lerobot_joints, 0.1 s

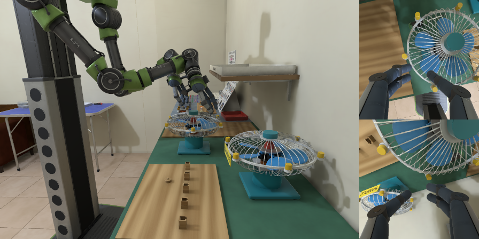R joints -28 30 79 -48 -104 -59, 674 -34 219, 49 -2 -87, 11 99 4, 30, tips 0 -24 146, 12 23 147, -12 23 146. L joints -2 3 119 40 -103 93, 513 135 215, 33 0 -94, -14 -99 -4, 30, tips 0 24 146, 12 -23 147, -12 -23 147. Torso joints 712. Base. Camera 764 -911 407, -24 94 -25, 97 24 -3
{"right_j1.pos": -27.9, "right_j2.pos": 29.5, "right_j3.pos": 78.7, "right_j4.pos": -47.8, "right_j5.pos": -104.5, "right_j6.pos": -58.5, "right_grip.pos": 24, "right_thumb_x.pos": 0.0, "right_thumb_y.pos": -24.4, "right_thumb_z.pos": 145.9, "right_index_x.pos": 11.5, "right_index_y.pos": 22.7, "right_index_z.pos": 146.9, "right_middle_x.pos": -11.5, "right_middle_y.pos": 22.6, "right_middle_z.pos": 146.2, "left_j1.pos": -2.5, "left_j2.pos": 2.6, "left_j3.pos": 119.3, "left_j4.pos": 40.4, "left_j5.pos": -103.3, "left_j6.pos": 93.2, "left_grip.pos": 24, "left_thumb_x.pos": 0.0, "left_thumb_y.pos": 24.4, "left_thumb_z.pos": 145.8, "left_index_x.pos": 11.5, "left_index_y.pos": -23.1, "left_index_z.pos": 146.6, "left_middle_x.pos": -11.5, "left_middle_y.pos": -23.0, "left_middle_z.pos": 146.8, "t1.pos": 712.5, "forward.pos": 0.0, "left.pos": 0.0, "turn_left.pos": 0.0}

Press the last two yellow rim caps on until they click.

{"right_j1.pos": -29.2, "right_j2.pos": 25.1, "right_j3.pos": 87.9, "right_j4.pos": -51.2, "right_j5.pos": -103.5, "right_j6.pos": -75.1, "right_grip.pos": 24, "right_thumb_x.pos": 0.0, "right_thumb_y.pos": -24.2, "right_thumb_z.pos": 145.9, "right_index_x.pos": 11.5, "right_index_y.pos": 23.1, "right_index_z.pos": 147.2, "right_middle_x.pos": -11.5, "right_middle_y.pos": 21.9, "right_middle_z.pos": 146.3, "left_j1.pos": -2.3, "left_j2.pos": 5.5, "left_j3.pos": 115.6, "left_j4.pos": 36.1, "left_j5.pos": -107.7, "left_j6.pos": 70.1, "left_grip.pos": 25, "left_thumb_x.pos": 0.0, "left_thumb_y.pos": 25.0, "left_thumb_z.pos": 146.7, "left_index_x.pos": 11.5, "left_index_y.pos": -23.4, "left_index_z.pos": 146.7, "left_middle_x.pos": -11.5, "left_middle_y.pos": -23.3, "left_middle_z.pos": 146.9, "t1.pos": 712.5, "forward.pos": 0.0, "left.pos": 0.0, "turn_left.pos": 0.0}
